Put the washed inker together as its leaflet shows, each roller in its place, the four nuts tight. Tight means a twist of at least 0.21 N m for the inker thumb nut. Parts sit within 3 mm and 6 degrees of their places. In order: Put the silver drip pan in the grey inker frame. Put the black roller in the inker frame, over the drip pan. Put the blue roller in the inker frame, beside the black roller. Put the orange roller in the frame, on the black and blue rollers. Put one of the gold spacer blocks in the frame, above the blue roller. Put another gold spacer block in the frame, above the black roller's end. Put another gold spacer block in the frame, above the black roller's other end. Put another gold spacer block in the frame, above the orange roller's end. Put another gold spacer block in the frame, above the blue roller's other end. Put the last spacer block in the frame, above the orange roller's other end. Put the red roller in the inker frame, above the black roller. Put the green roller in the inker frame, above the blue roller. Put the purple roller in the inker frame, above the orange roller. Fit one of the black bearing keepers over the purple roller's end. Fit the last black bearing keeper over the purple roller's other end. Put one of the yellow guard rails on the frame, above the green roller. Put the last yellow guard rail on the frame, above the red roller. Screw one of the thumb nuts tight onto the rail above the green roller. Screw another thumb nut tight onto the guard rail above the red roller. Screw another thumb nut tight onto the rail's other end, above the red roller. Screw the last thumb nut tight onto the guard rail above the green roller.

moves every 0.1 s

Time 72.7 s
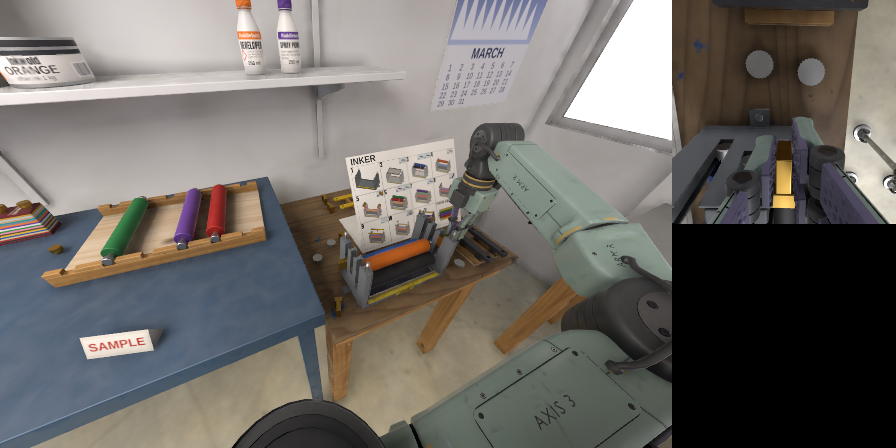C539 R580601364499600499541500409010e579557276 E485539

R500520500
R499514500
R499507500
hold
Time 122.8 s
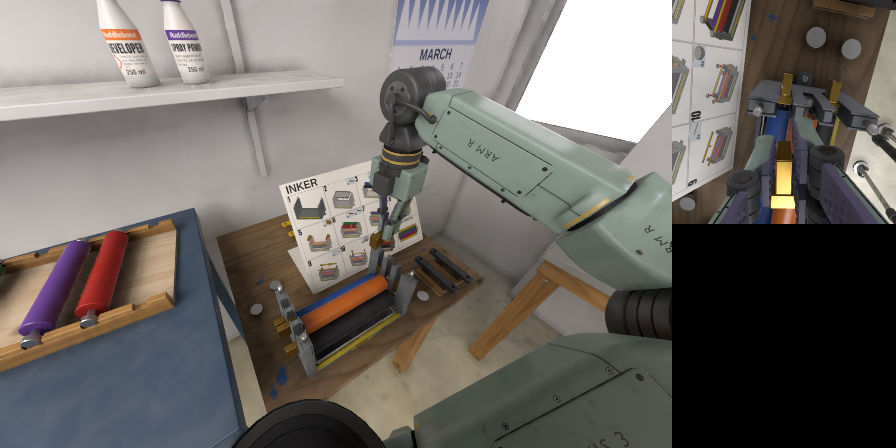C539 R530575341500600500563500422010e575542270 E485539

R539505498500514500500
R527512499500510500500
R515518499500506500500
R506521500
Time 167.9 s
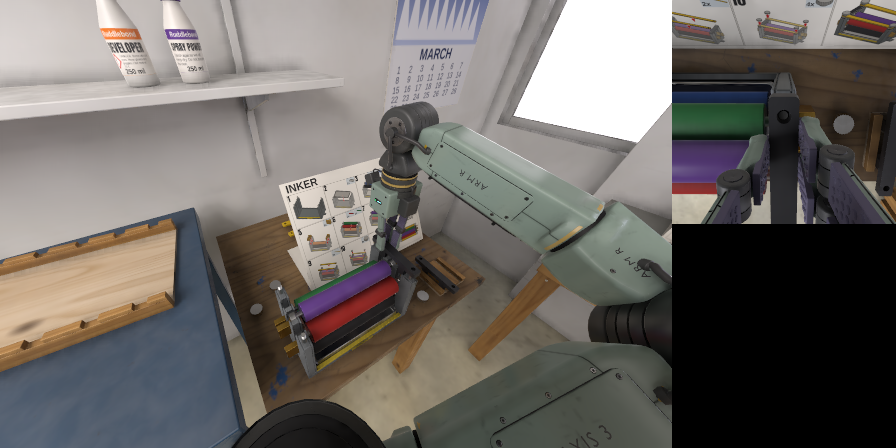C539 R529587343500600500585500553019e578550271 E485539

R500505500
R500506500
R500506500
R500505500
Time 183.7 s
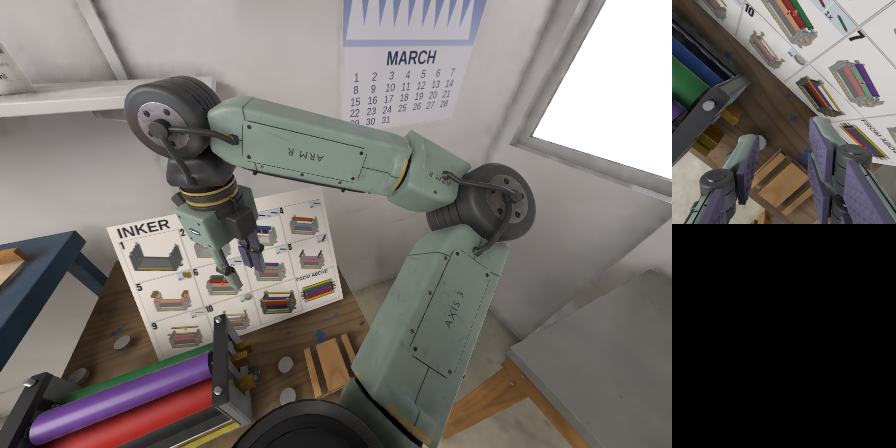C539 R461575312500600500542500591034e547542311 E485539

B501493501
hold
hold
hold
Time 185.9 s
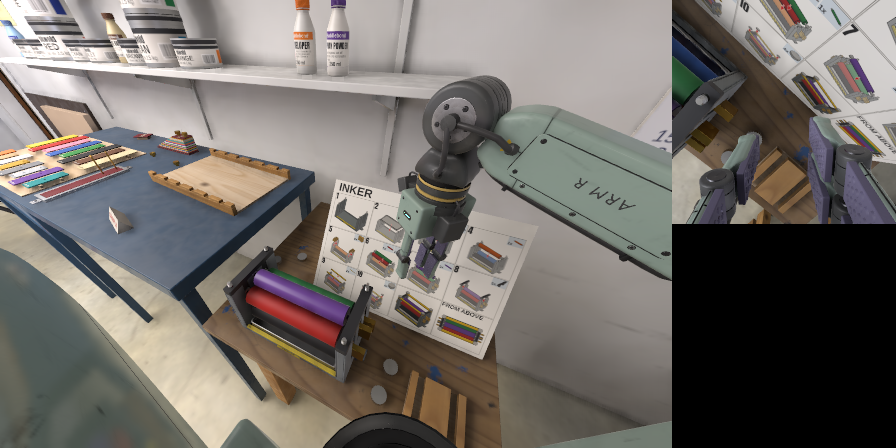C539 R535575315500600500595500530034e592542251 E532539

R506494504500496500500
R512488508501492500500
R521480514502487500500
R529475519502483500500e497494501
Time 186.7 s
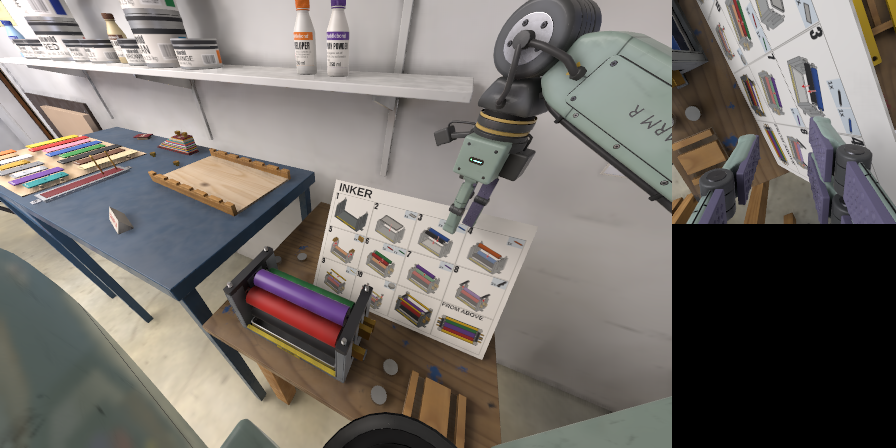C539 R557559331499600502574499568034e591539255 E532539

R536483533502481498500e495498522
R536487534502481498500e494497522
R535495535502481498500e494498522
R534503535502482499500e496504522
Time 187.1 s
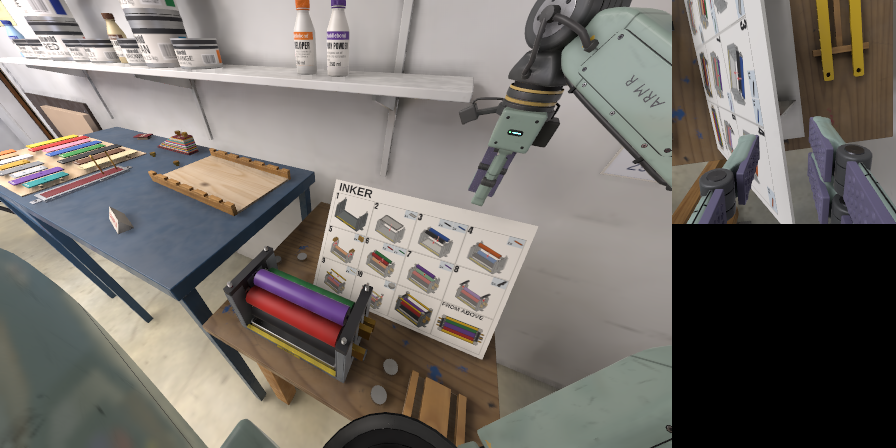C539 R572554345499600504552497586034e588538265 E532539

R530518531502484499500
R525532526502487499500e503512510
R518544523501490500500e505514504
R512550521500493500500e506518506
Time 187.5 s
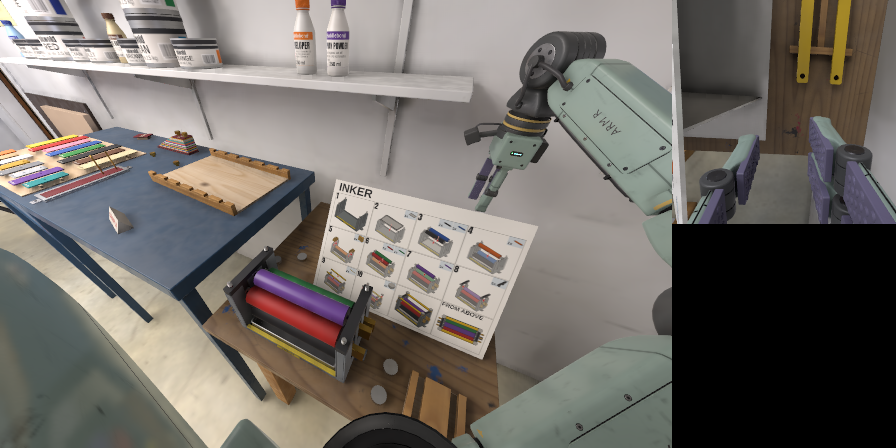C539 R582569356497600505536497593034e589543271 E532539

R507553522500496500500
R503554525500498501500
R496550529
R488545532500500500500
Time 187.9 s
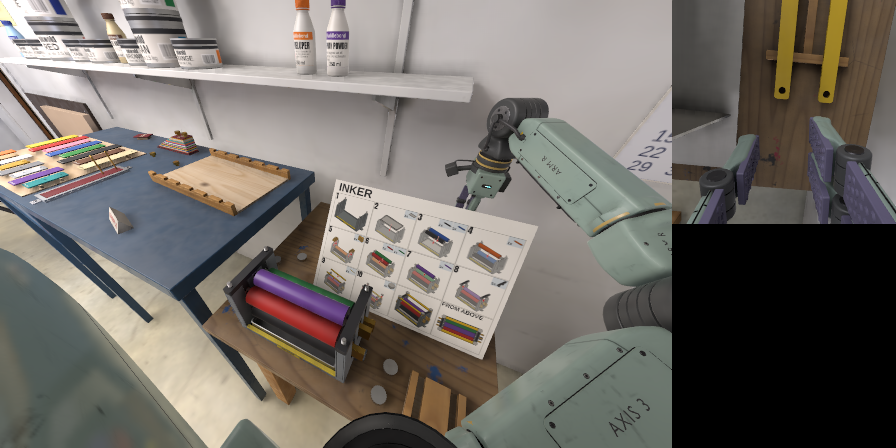C539 R581591367496600503533498594034e590554277 E532539

R479536535499501499500
R471527538499502499500
R463516540499503499500
R460507538499504498500
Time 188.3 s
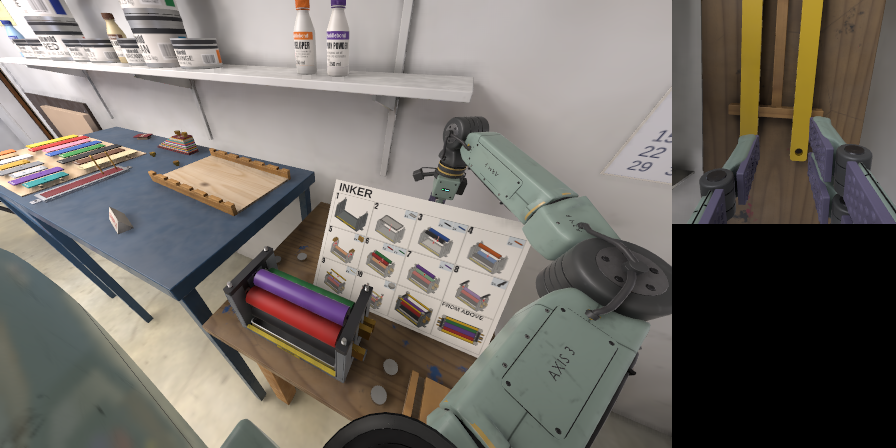C539 R569601383497600501536500593034e583558293 E532539

R460501534499505498500
R464501529500505498500
R477508519
R486515511500502499500
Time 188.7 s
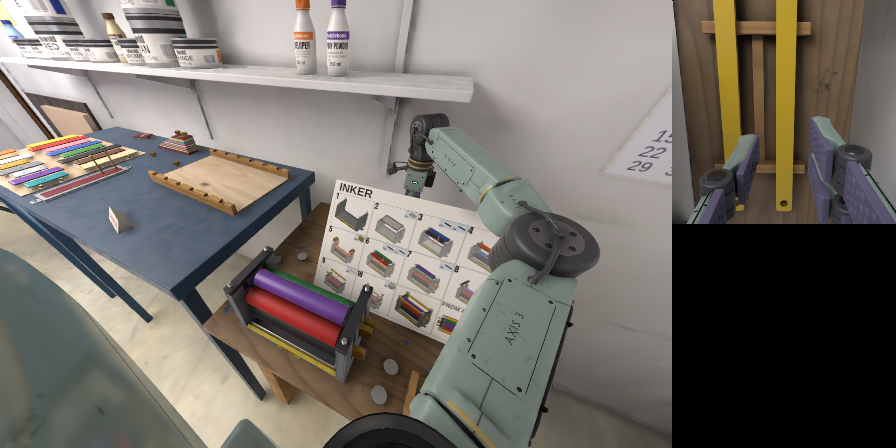C539 R556603394500600500541500591034e572558306 E532539

R494520505
R498520502
R500513500
hold
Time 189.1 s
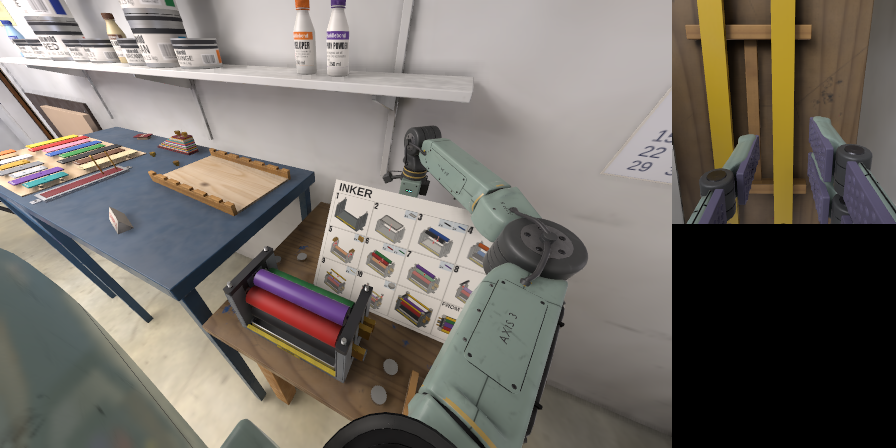C539 R555610395500600499542501591034e572561307 E532539

hold
R500500500
hold
Re499489497
Re496476496
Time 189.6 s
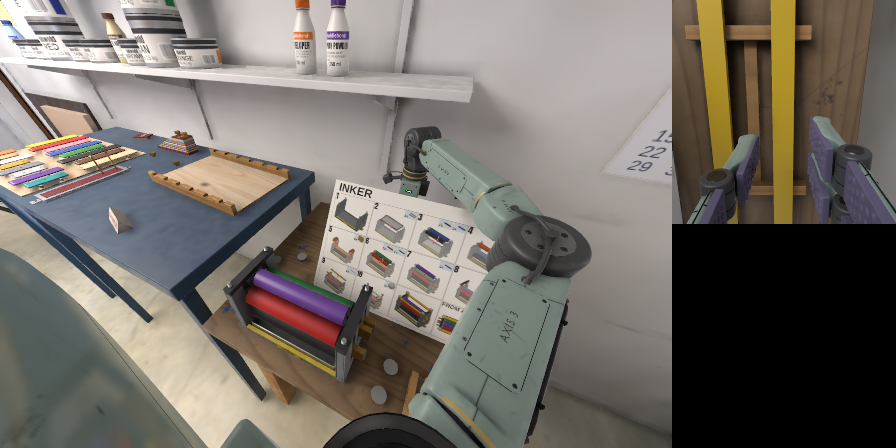C539 R555610395500600500542500591034e572560307 E532539

R500499500e493470496
Re491471496
Re489472497
Re487473498
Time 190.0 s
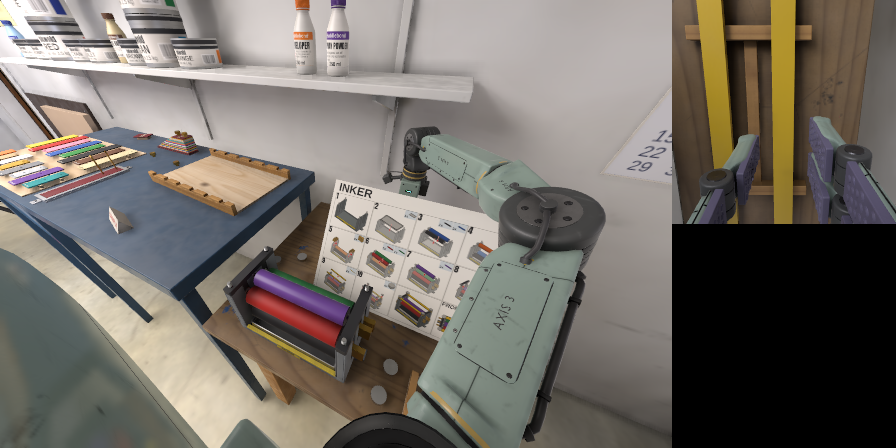C539 R555610395500600500542500591034e568548305 E532539

Re486474498
Re485477499
Re483478500
Re485482500
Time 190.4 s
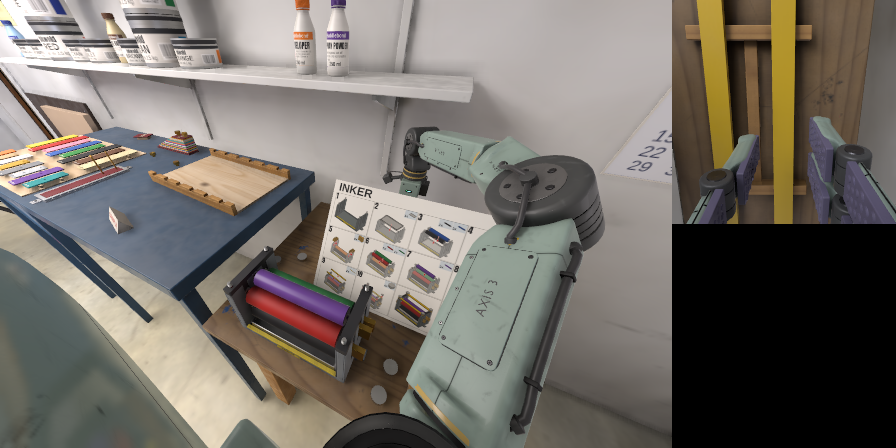C539 R555610395500600500542500591034e562537305 E532539

hold
hold
hold
R500524500e510515500
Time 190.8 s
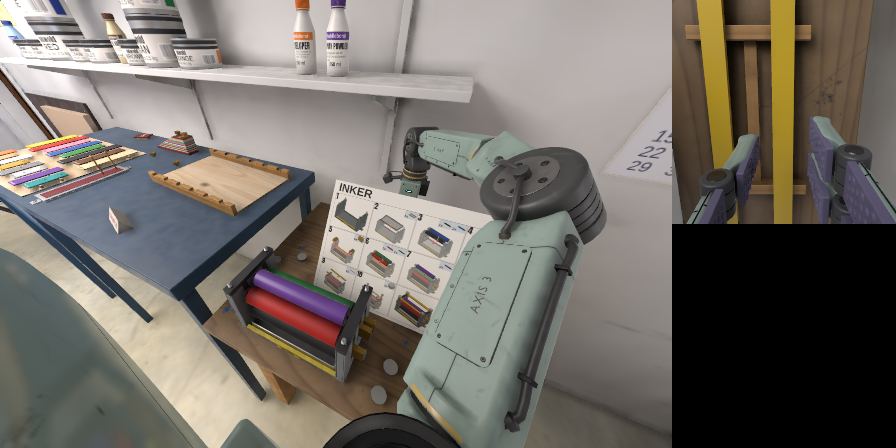C539 R555611395500600500542500591034e560535306 E532539

R500544500e518529502
R500540500e516527501
R500521500e510516500
R499507499
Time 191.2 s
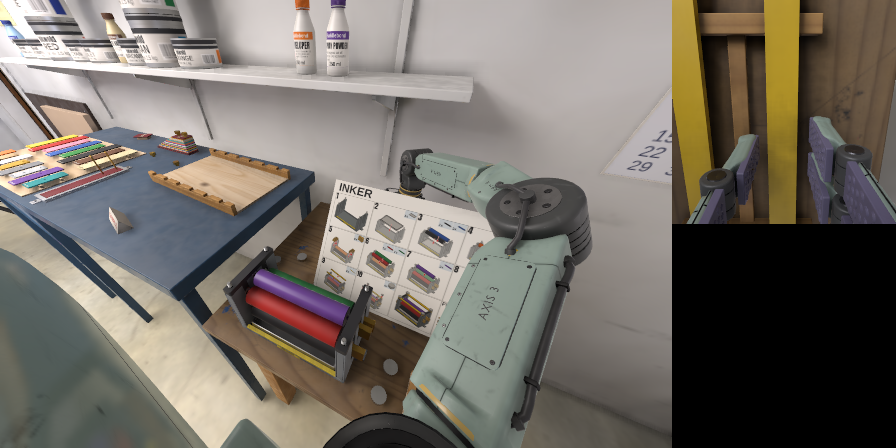C539 R555625395500600500542501591034e566545307 E532539

hold
hold
R500500500
R500500500501500500466
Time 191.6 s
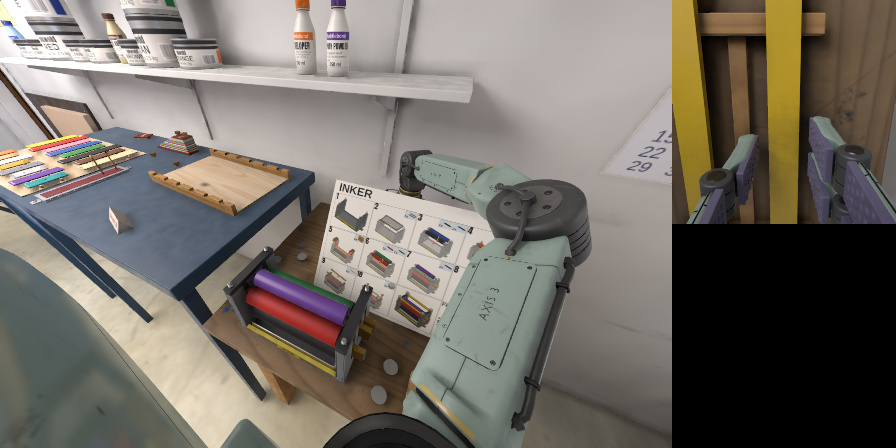C539 R555625394500600500542500591034e566546307 E532539

hold
R501500500500500500500
R500500500
hold
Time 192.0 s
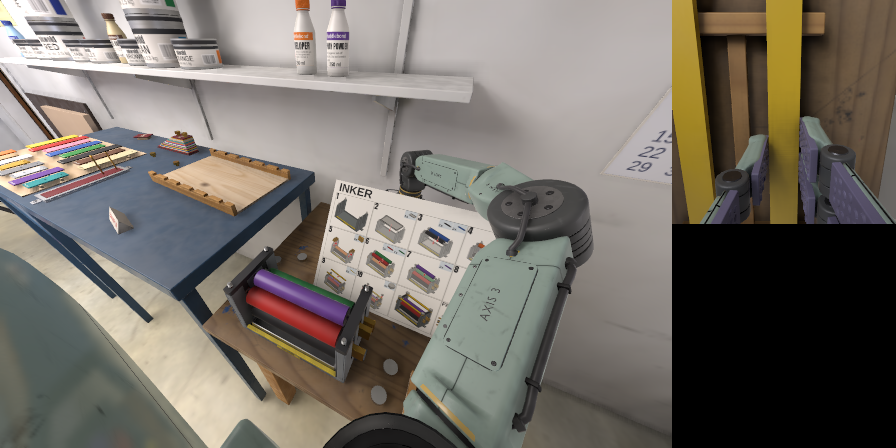C539 R555625394500600500542500591020e566546306 E532539

hold
R500498500
R500490500e502501498
R500479500e504502497
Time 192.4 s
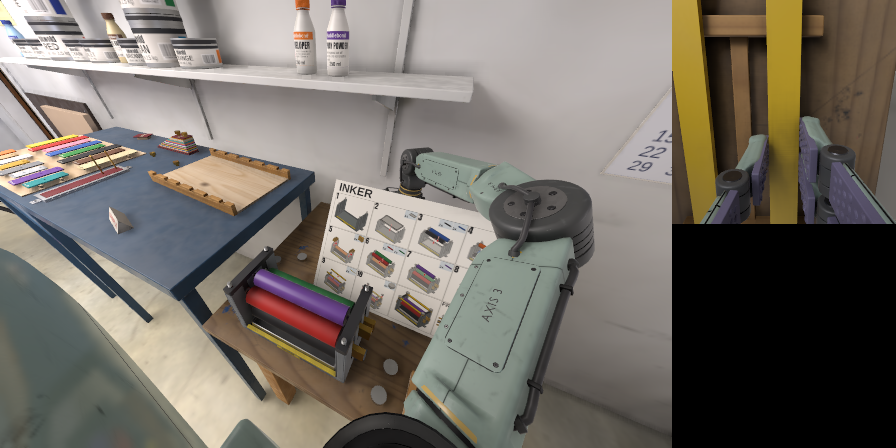C539 R555622394500600500542500591020e566545306 E532539

R500465500e505502496
R500456500e505503497
R500459499e504505499
R502468498e502501499
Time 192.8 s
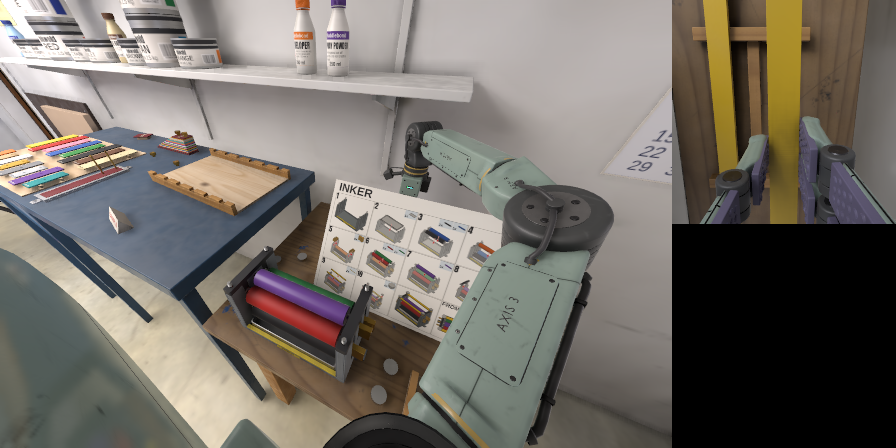C539 R555607394500600501542500591020e569547305 E532539

R507481493500499501500
R514492485501499501500
R523500476502499502500e527506472
R530501468502498503500e533509464
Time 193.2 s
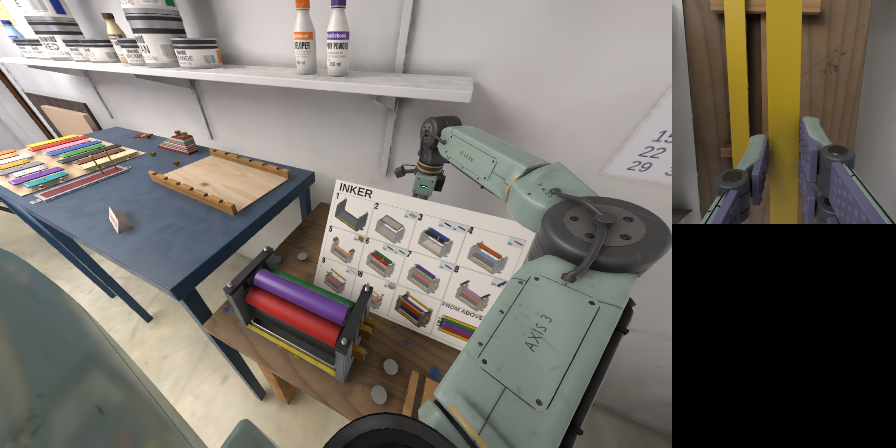C539 R562602387498600503540498592020e575546298 E532539

R534497463502498504500
R533489462502499503500
R528478462502500503500
R524469463501500502500e516499463
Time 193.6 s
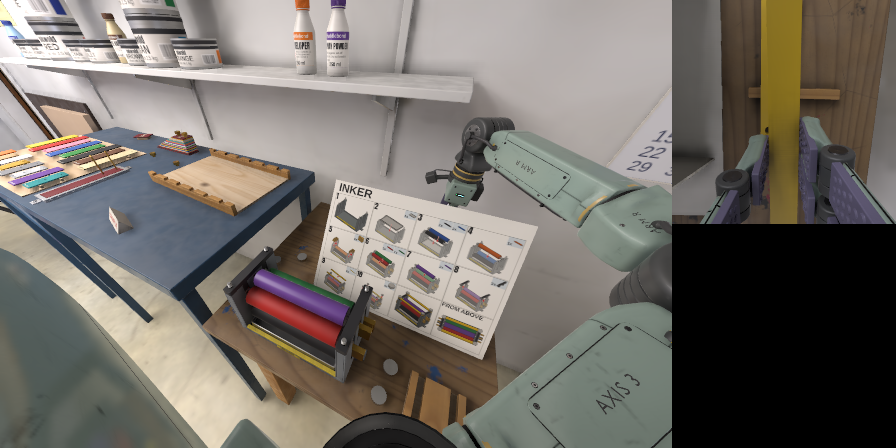C539 R575596371494600507539496592020e587546279 E532539

R517460467e510497471
R509455472500500501500e502487478
R500450478500500500500
R493450481499500499500
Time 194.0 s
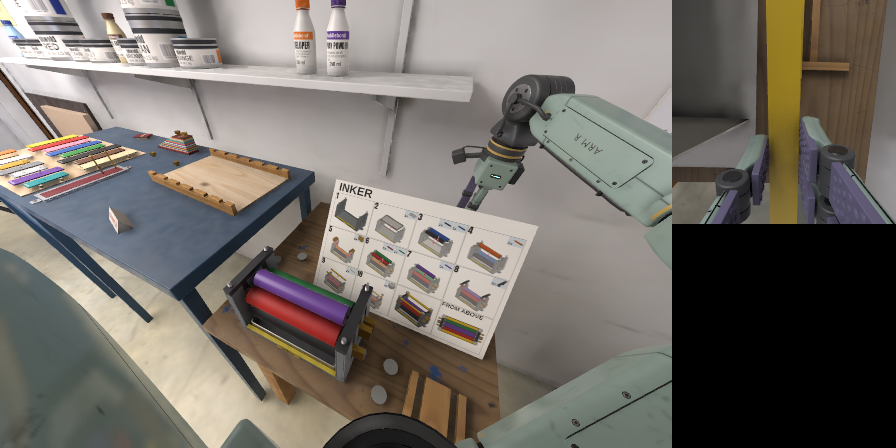C539 R579576359494599508539495592020e589541268 E532539

R486450484
R479451485499500498500e489480499
R470459485499500498500e492487502
R461470484498500498500
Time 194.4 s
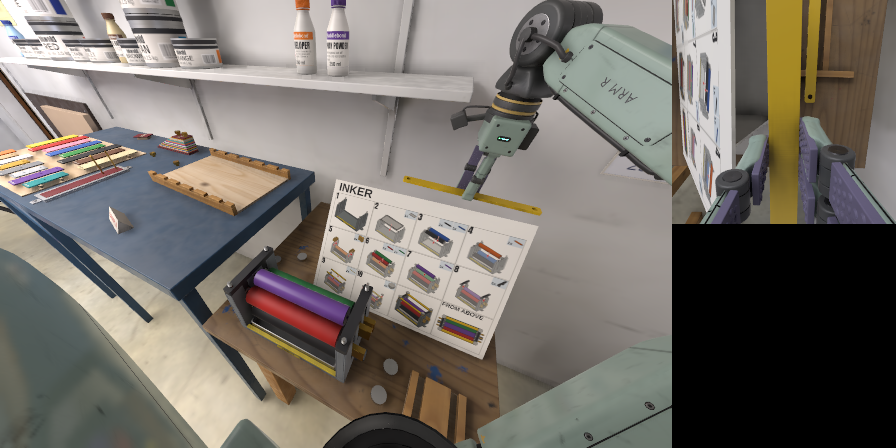C539 R568557352496600507539495592020e585533266 E532539

R454483484497501498500
R448494484e497498505
R447505485498501499500e501505507
R449512486
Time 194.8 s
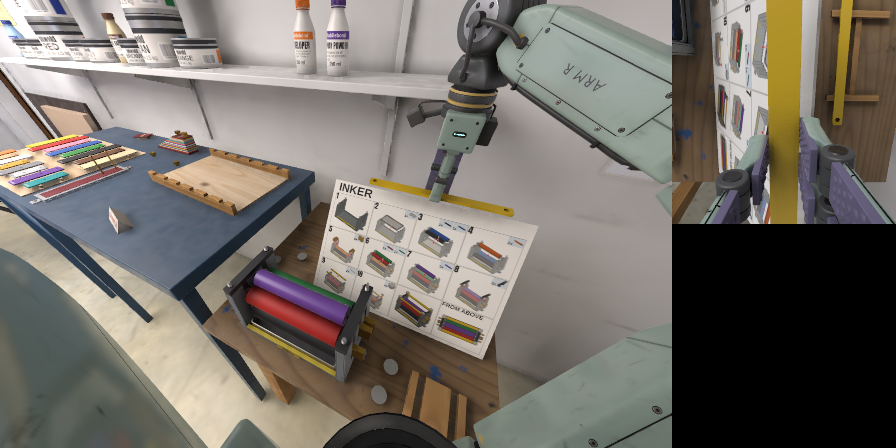C539 R550555346499600505540496591020e583530267 E532539

R447515486498500500500e499503511
R448517485e500509517
R448519486499500500500e497505516
R449520486e495506520
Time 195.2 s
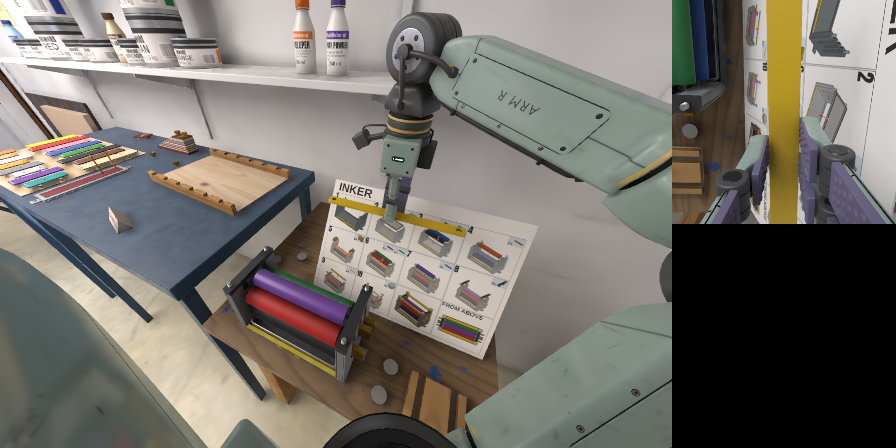C539 R528562340501600503540497591020e581531272 E532539

R449519486499501501500e495508525
R449521486e491506527
R451521487498501501500e490509531
R451523486e486508532
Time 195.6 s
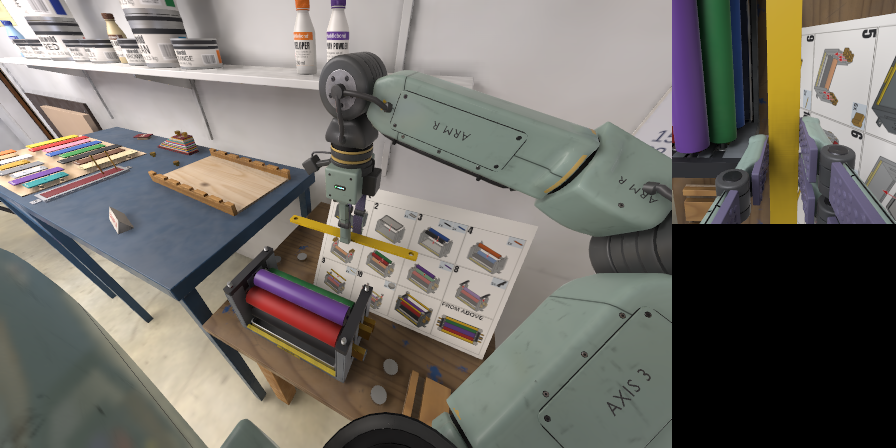C539 R504572333501600501542499591020e578534284 E532539

R453524488499501501500e485510533
R459523489e485513532
R470521492e488511524
R482517495
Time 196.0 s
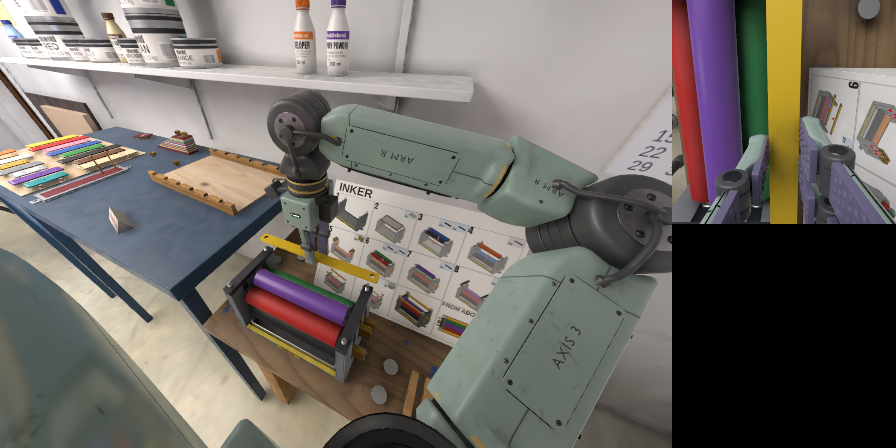C539 R489582328500600501543499590020e572538296 E532539

R493509498
hold
R500500500
R500500500
hold
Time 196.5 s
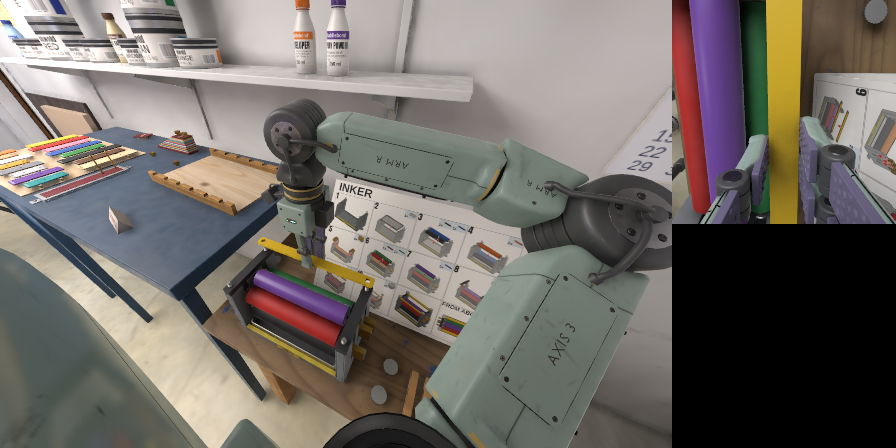C539 R488583328500600501543499590020e571539297 E532539

R500501500499500500500
R500503500
R500506500
R500508500
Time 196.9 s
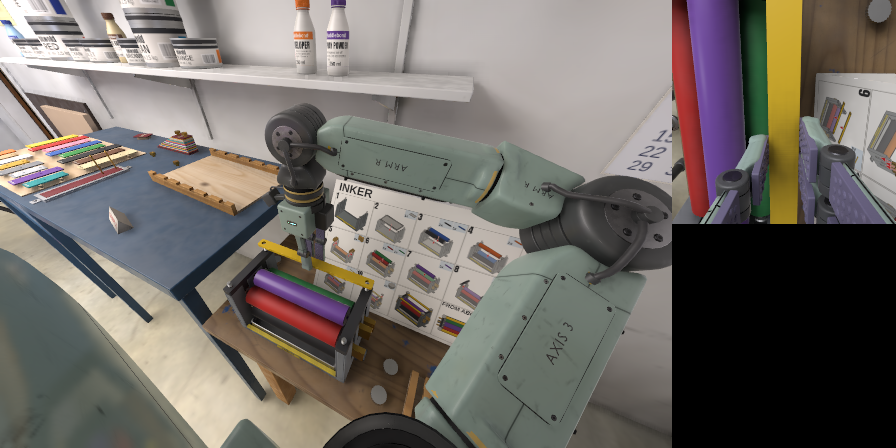C539 R487585328500600500543500591020e571539298 E532539

R501508500
R501508500
R500508500
R500508500
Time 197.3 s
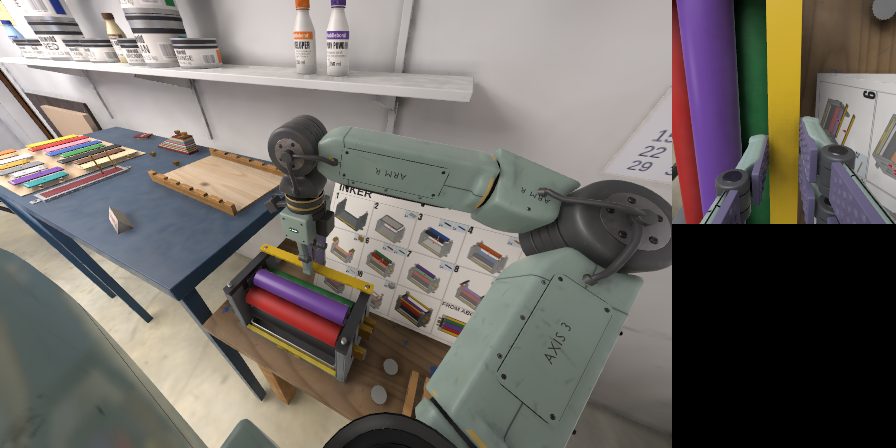C539 R488589328500600500543500590020e572541298 E532539

R500505500
hold
hold
R500501500500500500514
hold
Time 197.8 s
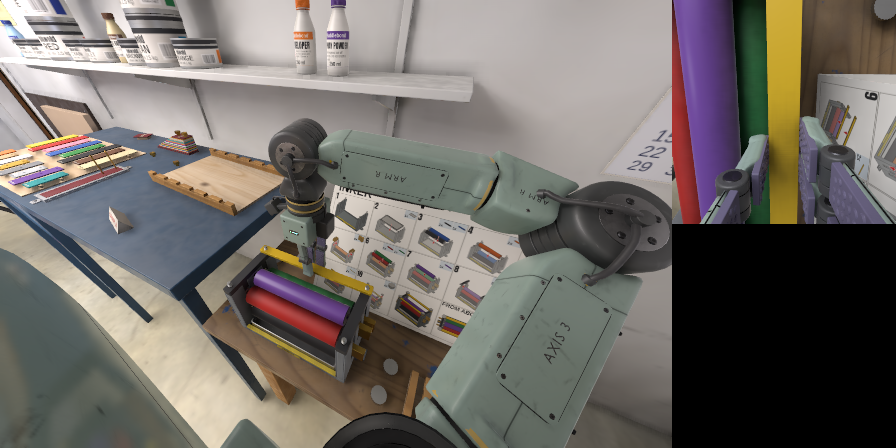C539 R488590328500600500543500591020e572541298 E532539

R500500500
hold
hold
hold
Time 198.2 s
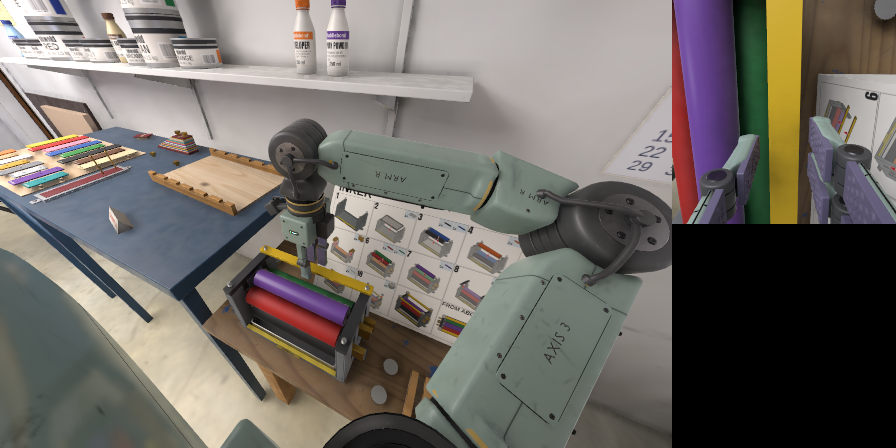C539 R488590328500600500543500591034e572541298 E532539

R500495501
R500486501
R498482507
R494484517500500499500
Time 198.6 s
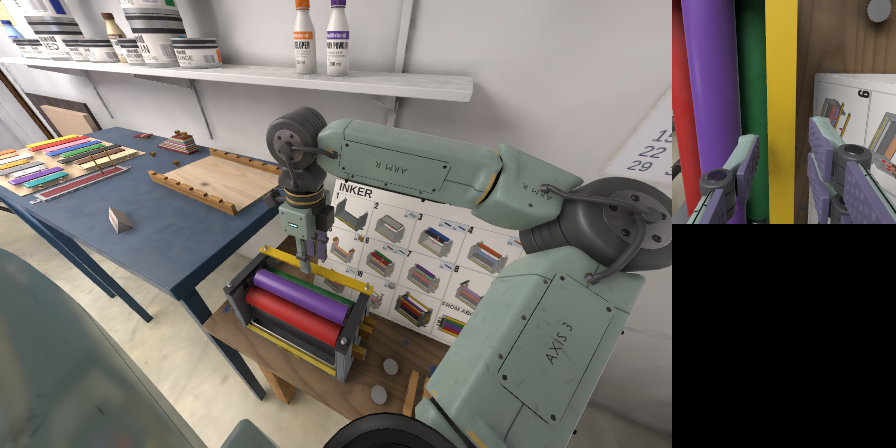C539 R487585329500600500543500590034e571539298 E532539

R491490531
R488497544499500499500
R488504551499500499500
R489509555499500498500
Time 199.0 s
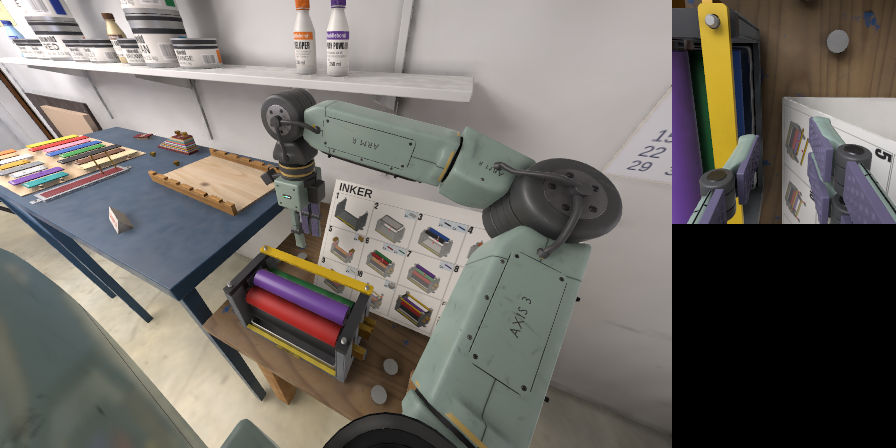C539 R483583344501600498543501590034e561539307 E532539

R493513554
R498516554501500499500
R505518555501501499500
R510520553500501498500
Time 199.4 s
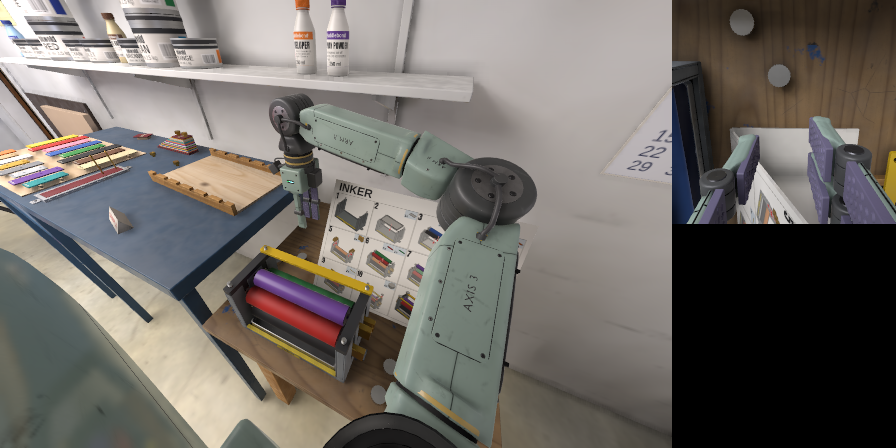C539 R482589370503600497543502590034e550543317 E532539

R517520551
R524521549501501499500
R534519543
R541516534502501500500
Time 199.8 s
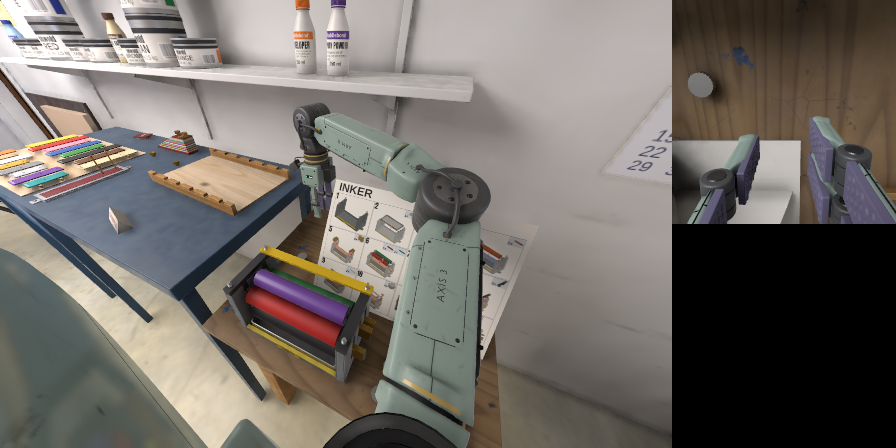C539 R491597390505600495544502590034e544550322 E532539

R549512523
R554509508502500501500
R555505494503499501500
R554503485503499501500
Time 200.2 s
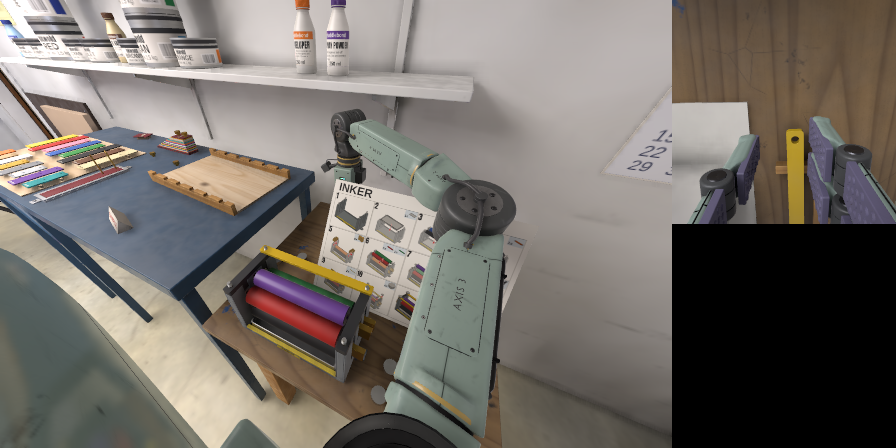C539 R513601394504600498545500590034e555553318 E532539

R554503480501499502500
R553503478500499502500
R551505479500499502500
R549508480500499501500
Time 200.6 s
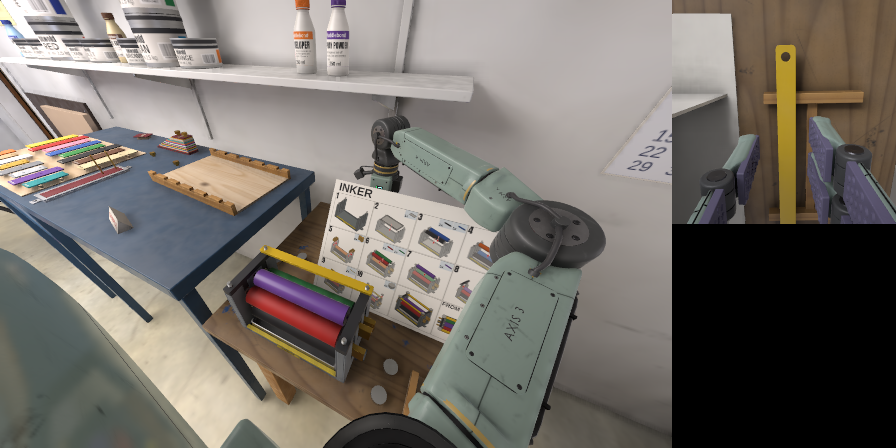C539 R536603386501600500543499590034e572554304 E532539

R539512484500499501500
R526516490
R515520495
R506523498
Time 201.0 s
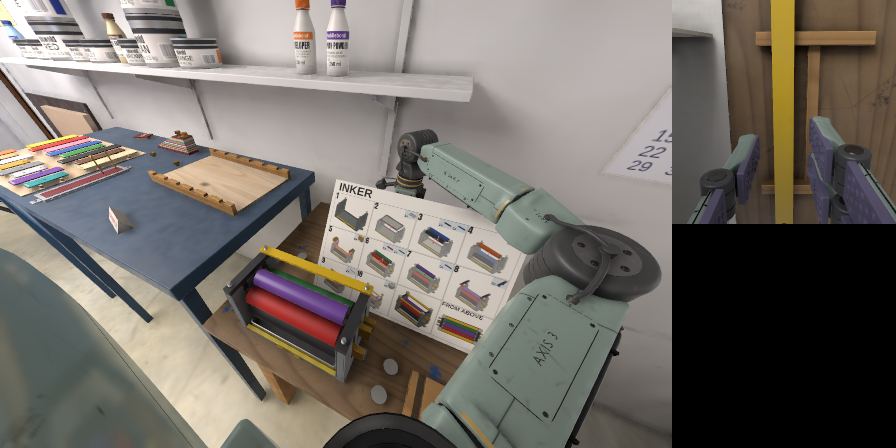C539 R548608381500600500542500591034e580557297 E532539

R502518499
R499508500
hold
hold
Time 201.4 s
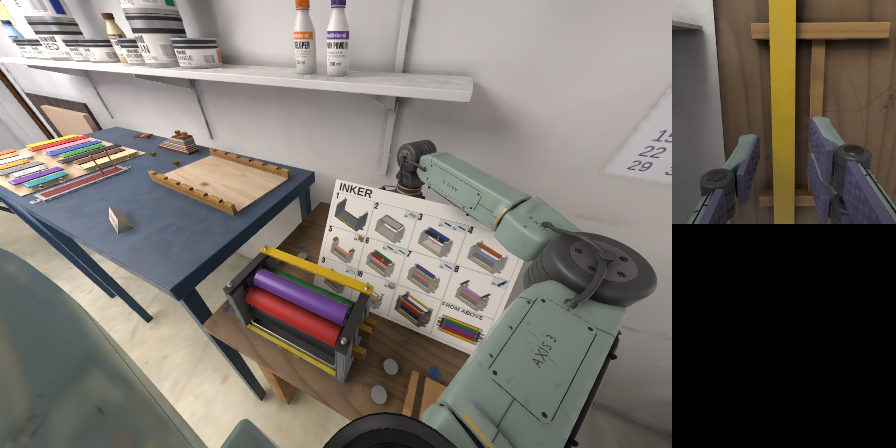C539 R549614381500600500542500591034e581559297 E532539

hold
Re499494499
Re496480497
Re492468496
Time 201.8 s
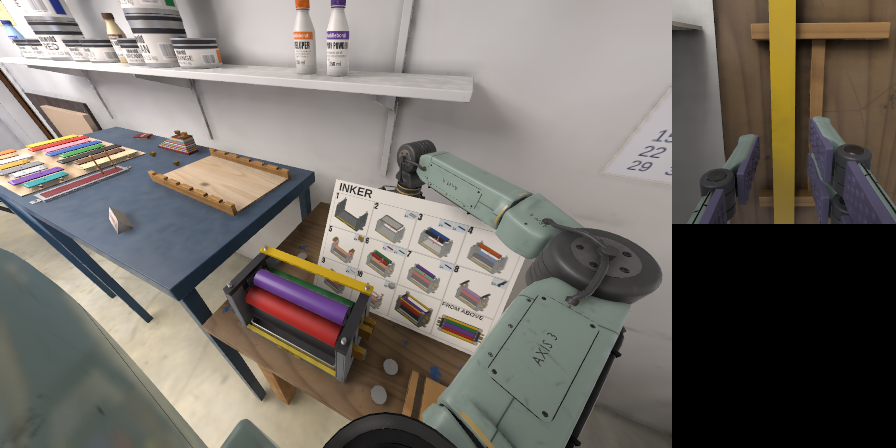C539 R548614381500600500542500591034e580556296 E532539

Re489465496
Re487467497
Re484467498
Re483469498
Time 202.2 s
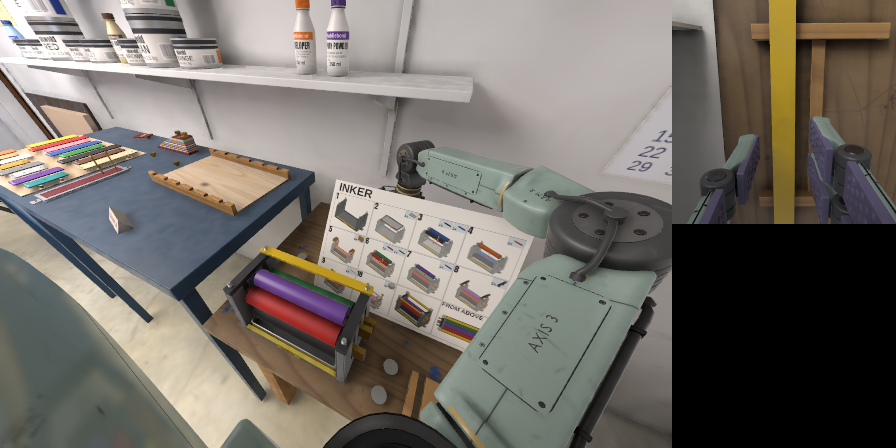C539 R548614381500600500542500591034e574542295 E532539

Re481471499
R501499500e486481500
Re494492500
hold
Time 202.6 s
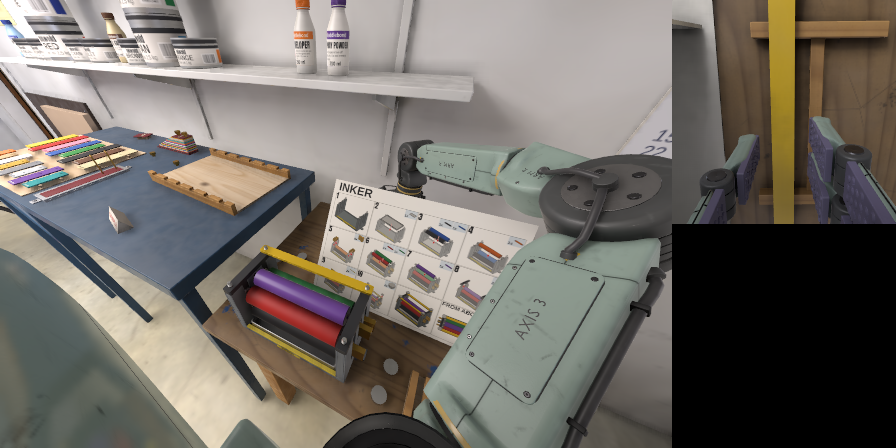C539 R549614381500600500542500591034e569533295 E532539

hold
R499515500500499500500e509514502
R500529500e516527504
R501529500e514526504
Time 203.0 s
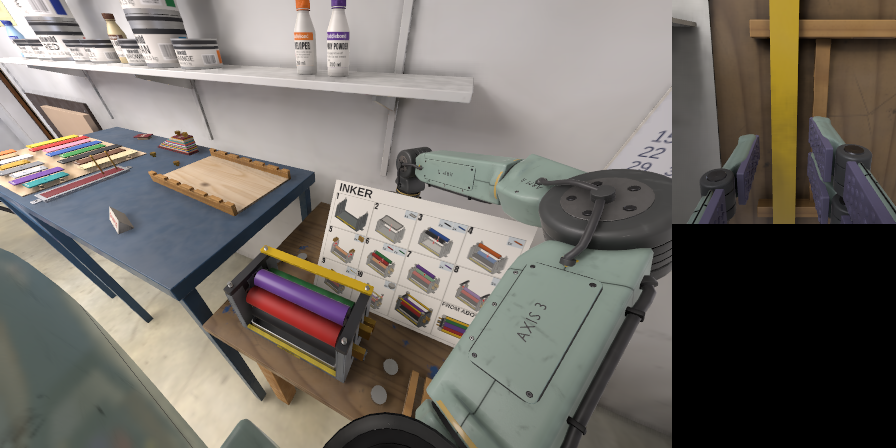C539 R549620381500600500542500591034e572539296 E532539

R500518500e509518502
R499507499
R500502500
hold
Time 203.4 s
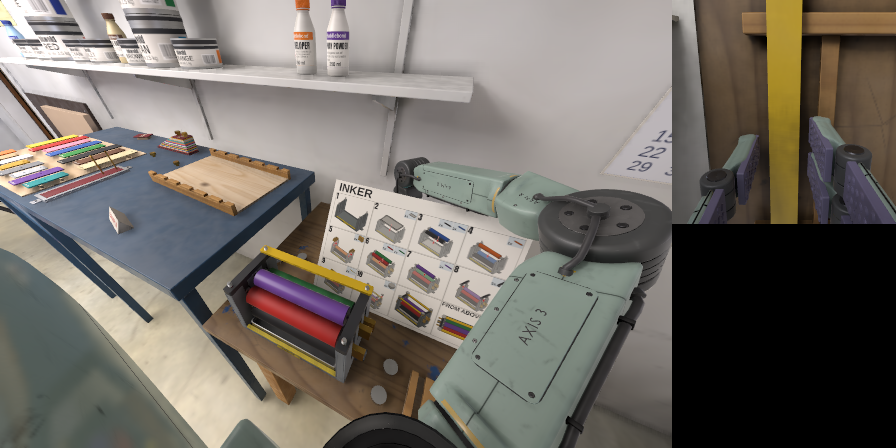C539 R549625381500600500542500591034e574543297 E532539

hold
R500500500500500500466
hold
hold
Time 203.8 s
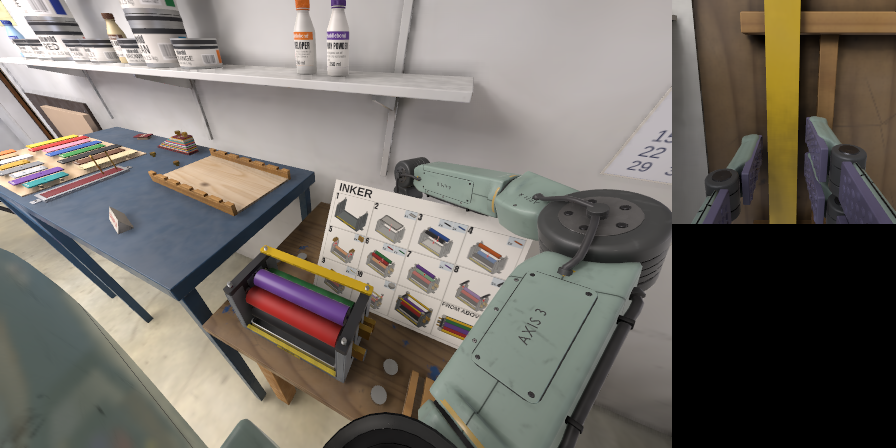C539 R549625381500600500542500591026e574543297 E532539

hold
hold
hold
R500499500
